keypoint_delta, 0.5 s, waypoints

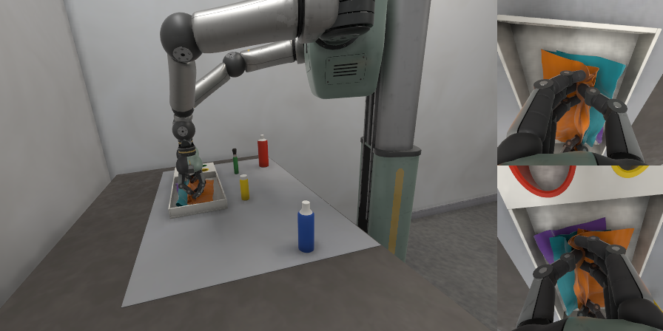R -274 349 992, 1 100 1, 97 -1 23, 0, tips 0 -5 143, 23 1 144, 0 12 148, -23 3 145. L -229 350 826, 0 100 -1, -97 0 -23, 0, tips 0 5 143, 23 -1 144, 0 -12 148, -23 -4 145. Base. Camera 394, -2 30 95, 100 8 0

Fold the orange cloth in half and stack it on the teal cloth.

R490501499496500499504500501t500509496i500501500m500489496r500499499 L497500500499500499499500499t500491496i500500500m500512496r500502499 B500500500
